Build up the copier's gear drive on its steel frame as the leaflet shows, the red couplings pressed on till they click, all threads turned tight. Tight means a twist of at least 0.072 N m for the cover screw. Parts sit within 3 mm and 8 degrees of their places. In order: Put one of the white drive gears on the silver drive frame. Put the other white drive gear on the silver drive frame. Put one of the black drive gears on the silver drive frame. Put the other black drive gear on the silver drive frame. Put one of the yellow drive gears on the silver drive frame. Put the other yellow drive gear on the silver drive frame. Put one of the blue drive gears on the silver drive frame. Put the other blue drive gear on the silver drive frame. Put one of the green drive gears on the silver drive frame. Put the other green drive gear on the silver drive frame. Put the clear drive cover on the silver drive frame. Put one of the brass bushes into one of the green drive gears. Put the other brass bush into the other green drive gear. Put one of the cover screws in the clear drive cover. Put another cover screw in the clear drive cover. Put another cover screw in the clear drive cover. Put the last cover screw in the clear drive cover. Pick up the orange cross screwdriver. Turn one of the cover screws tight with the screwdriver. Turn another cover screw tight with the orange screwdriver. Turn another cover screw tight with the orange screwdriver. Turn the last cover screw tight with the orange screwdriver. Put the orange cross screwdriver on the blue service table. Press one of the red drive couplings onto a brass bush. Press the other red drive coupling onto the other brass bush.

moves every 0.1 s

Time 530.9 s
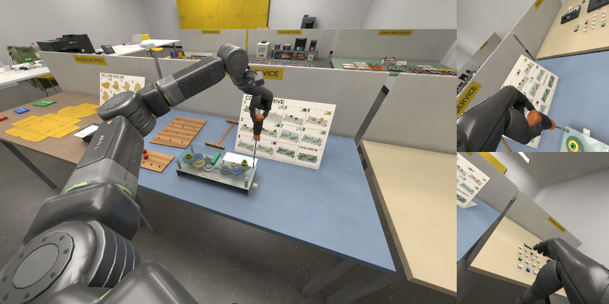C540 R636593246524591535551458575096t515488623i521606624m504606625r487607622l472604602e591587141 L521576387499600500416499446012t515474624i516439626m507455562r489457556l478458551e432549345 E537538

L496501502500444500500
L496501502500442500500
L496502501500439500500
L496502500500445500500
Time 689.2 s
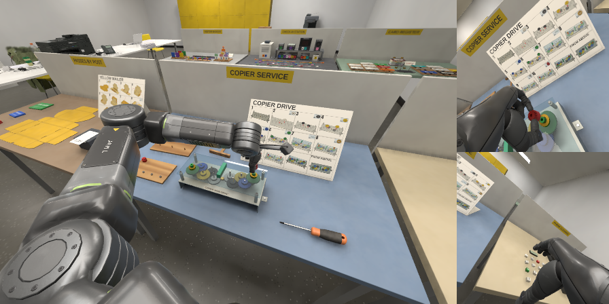C540 R636592246524591535551458575096t515488623i521606624m504606625r487607622l472604602e590586141 L515612361500600500472500404008t518470607i518438608m506456563r490457556l478458551e429557345 E537538

hold
hold
hold
hold
hold
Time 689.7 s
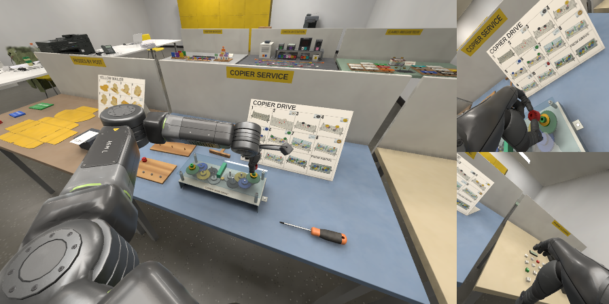C540 R636592246524591535551458575096t515488623i521606624m504606625r487607622l472604602e591586141 L515612361500600500472500404008t518470607i518438608m506456563r490457556l478458551e429557345 E537538

L499504501497500501500t499492496i502512494
L500509502494500503500t500490495i503513493
L500512503493500504500m500499500
L501511502493500503500t500489495
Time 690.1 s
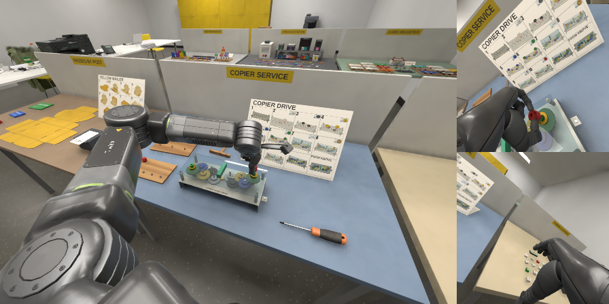C540 R636592246524591535551458575096t515488623i521606624m504606625r487607622l472604602e591586141 L515615361496600492472491404009t517470607i519438608m506455563r490457556l478458551e431557345 E537538

L500509501493500503500
L500506501493500503500
L500505503492500503500
L501504503491500503500
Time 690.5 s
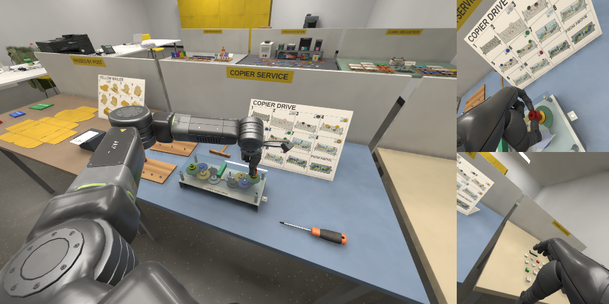C540 R636592246524591535551458575096t515488623i521606624m504606625r487607622l472604602e591586141 L515618362491598482472480406009t517470607i519438608m506455563r490457556l478458551e433558346 E537538

L500503503493500502500
L500502501
L499502500
L499502499
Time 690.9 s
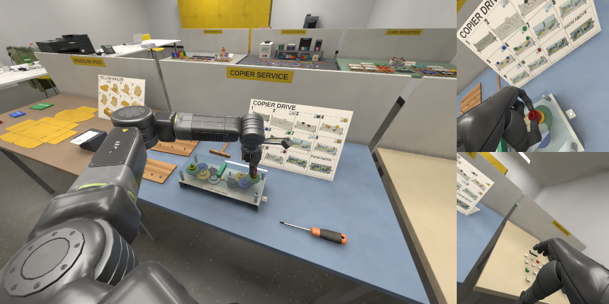C540 R636592246524591535551458575096t515488623i521606624m504606625r487607622l472604602e591586141 L515619362490597477473475407009t517470607i519438608m506455563r490457556l478458551e434558346 E537538

L499502498
L498503497
L498503496501500500500
L498502496502500500500
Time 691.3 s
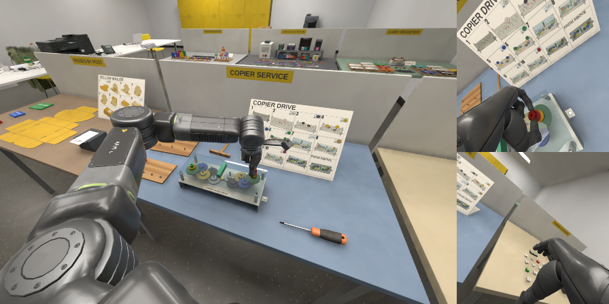C540 R636592246524591535551458575096t515488623i521606624m504606625r487607622l472604602e590586141 L515619361490597478473476407009t517470607i519437608m506455563r490457556l478458551e433559346 E537538

L498502497506500499500
L498502497509500497500
L498502498511500497500e495498499
L499502499510500498500
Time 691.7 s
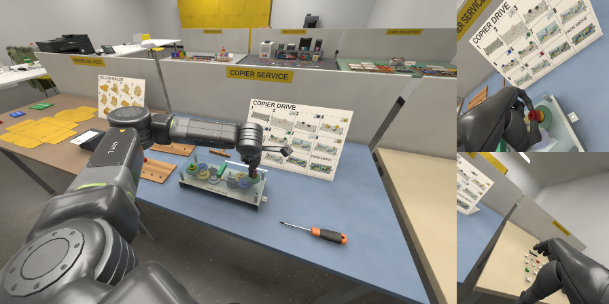C540 R636592246524591535551458575096t515488623i521606624m504606625r487607622l472604602e591586141 L515619361494599491472489405009t517470607i520438608m506455563r490457556l478458551e432558346 E537538

L499502500506500499500
L500502501
hold
hold
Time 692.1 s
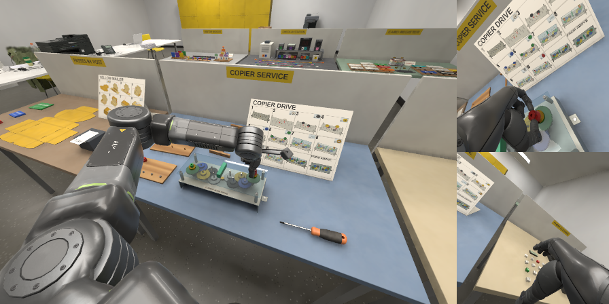C540 R636592246524591535551458575096t515488623i521606624m504606625r487607622l472604602e591586141 L515619361494600494472493404009t517470607i520438608m506455563r490457556l478458551e432558346 E537538

Lt502489494
hold
hold
L499503501t502483491i502518489
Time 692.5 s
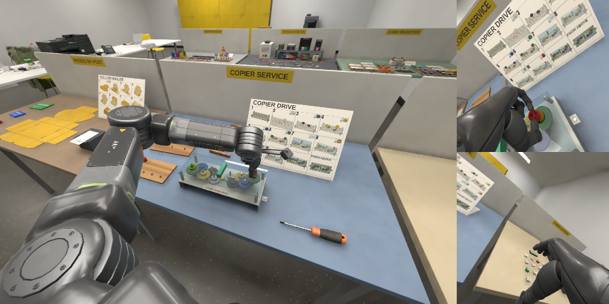C540 R636592246524591535551458575096t515488623i521606624m504606625r487607622l472604602e591586141 L515619361494600494472493404009t518470607i519438608m506455563r490457556l478458551e432558346 E537538

L499506501t503479488i503521486
L499508501t503478487i504523485
L499508500t502478488
L499509500
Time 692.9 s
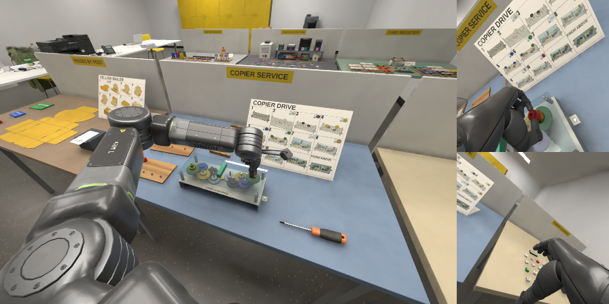C540 R636592246524590535551457575096t515488623i521606624m504606625r487607622l472604602e591586141 L515619361495600494472493404008t519470606i518437608m506455563r490457556l478458551e432559346 E537538

hold
L499510500
hold
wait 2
Lt501477488i505525484
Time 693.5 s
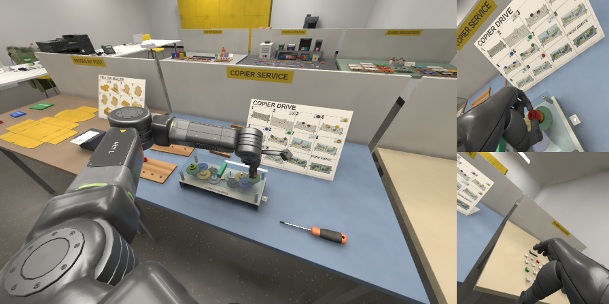C540 R636592246524591535551457575096t515488623i521606624m504606625r487607622l472604602e591586141 L515620362495600495472493404008t519470606i518437608m506455563r490457556l478458551e432559346 E537538

L499511500t502476487i506526482
L499512500t502475486i506526483
hold
L499512500
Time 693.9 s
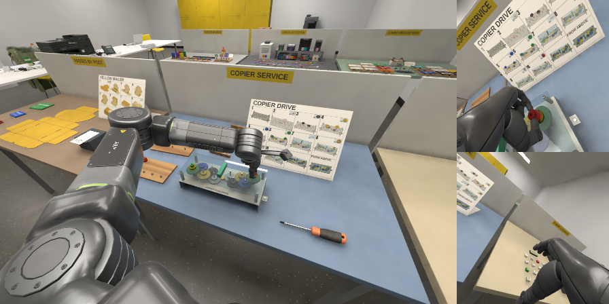C540 R636592246524590535551457575096t515488623i521606624m504606625r487607622l472604602e591586142 L515620362495600495472494404008t519469605i518437608m506455563r490457556l478458551e432559346 E537538

hold
L499513500
hold
hold
hold
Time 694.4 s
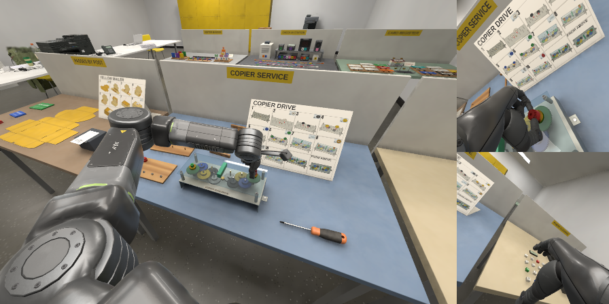C540 R636592247524590535551457575096t515488623i521606624m504606625r487607622l472604602e591586142 L515620362496600495472494404008t519469605i518437608m506455563r490457556l478458551e432559347 E537538

L499514501500500501500
L499515500501500500500
L499514500502500500500
L499515501
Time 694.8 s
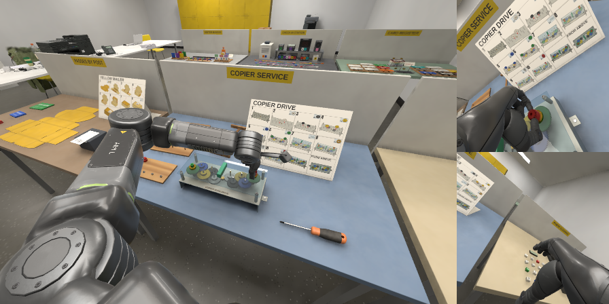C540 R636592247524590535551457575096t515488623i521606624m504606625r487607622l472604602e591586142 L516621362497600497472496404008t519469605i518437608m506455563r490457556l478458551e432560347 E537538

L499516501501500501500
L499516501
L499516501
L499517501
hold
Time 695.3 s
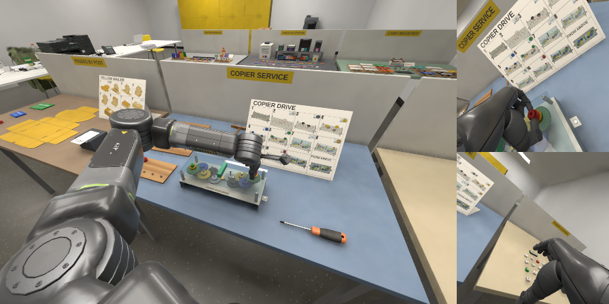C540 R636592247524590535551457575096t515488623i521606624m504606625r487607622l472604602e592586142 L516621362497600500472499404008t519469604i518437608m506455563r490457556l478458551e432560347 E537538

hold
L498515501t502477489i506525484
L498512501t501479491i505524486
L498509501t501480491i505523486
L497508501t501481492i505522487
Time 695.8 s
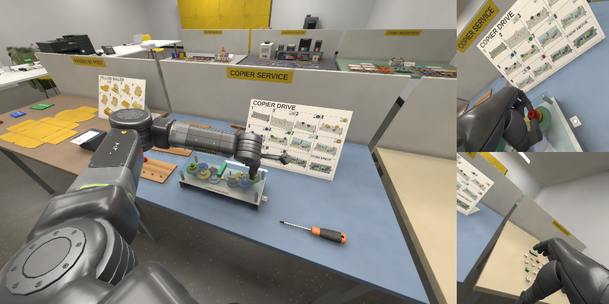C540 R636592247524591535551458575096t515488623i521606624m504606625r487607622l472604602e591586142 L515621362496600499471498404008t519469605i518437608m506455563r490457556l478458551e432560347 E537538

hold
L497507501i504521488
Lt501482492
hold
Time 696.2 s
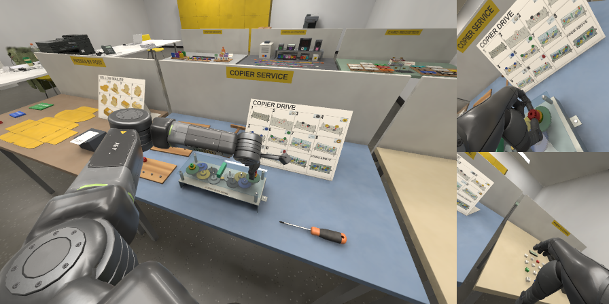C540 R636592246524591535551457575096t515488623i521606624m504606625r487607622l472604602e591586141 L515621361496600499471498404008t519469605i518437609m506455563r490457556l478458551e431560346 E537538

L498507501
hold
hold
hold
hold
L497508502
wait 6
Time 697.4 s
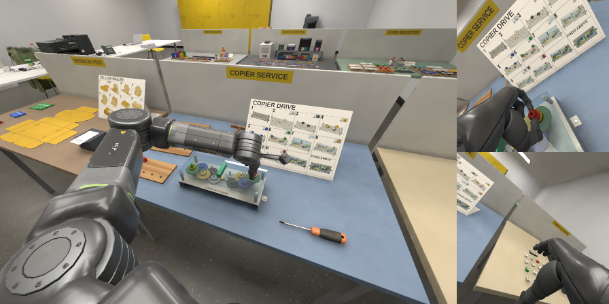C540 R635592246524591535551457575096t515488623i521606624m504606625r487607622l472604602e591586141 L515621362496600499471498404008t520469605i519437609m506455563r490457556l478458551e431560346 E537538

hold
L496507502
L496505502
hold
L497504502t500487495i502516492
Lt500495499i500506498
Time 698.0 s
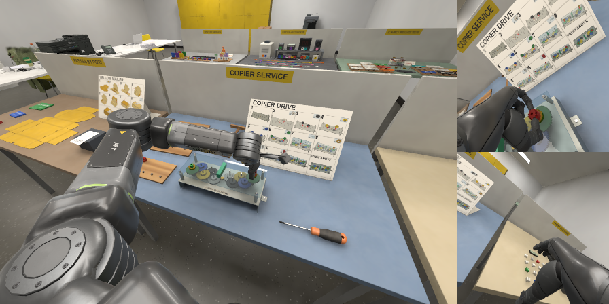C540 R635592246524591535551458575096t515488623i521606624m504606625r487607622l472604602e590586141 L514621361496600499472497404008t520469605i520437609m506455563r490457556l478458551e431560346 E537538

L497504501t500501500i499500500
Lt500502500i499499500
Lt499503500i500498499
Lt499503501i500498500
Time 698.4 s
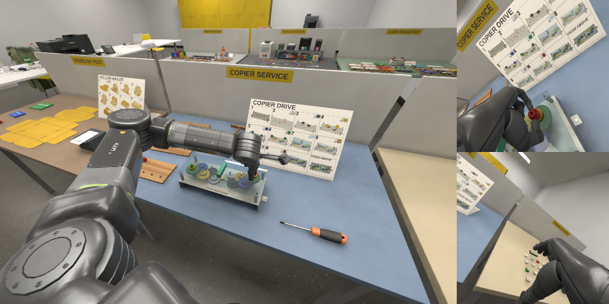C540 R635592246524591535551458575096t515488623i521606624m504606625r487607622l472604602e590586141 L514622361495600498472497404012t520472605i519435608m506455563r490457556l478458551e431560345 E537538

Lt499505501i500494500m500501502r500501502l500501501
Lt499503501i499495500m500501505r500503503l501502504
Lt499501500i499498499m500500506r500502505l500501503
Lt499500500i499500499m500500506l501502505
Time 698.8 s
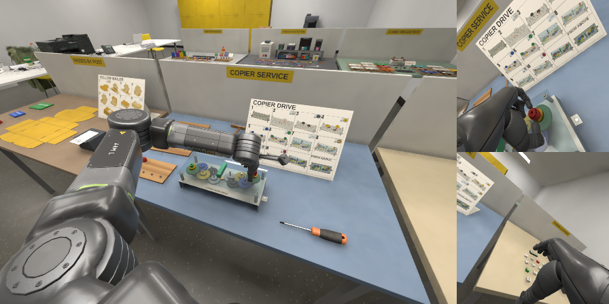C540 R636592246524591535551458575096t515488623i521606624m504606625r487607622l472604602e591586141 L514622361496600498472497404017t518475606i518431608m506455569r490460560l478459554e431560345 E537538

L500499501t499500500m500500505r500500503l500500503
L500496501m500501504r500499504l500500503
L500492501t499500500m500501503r500500504l500500502
L500489500r500500502
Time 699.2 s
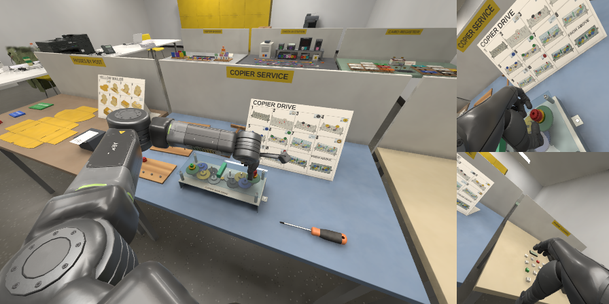C540 R635592246524591535551458575096t515488623i521606624m504606625r487607622l472604602e591586141 L514620361496600498472497404017t517475606i517431608m506457574r490460565l478460558e431559345 E537538

L499487500r500500502
L499489500l501500501
L499492501
L500496500l500501501
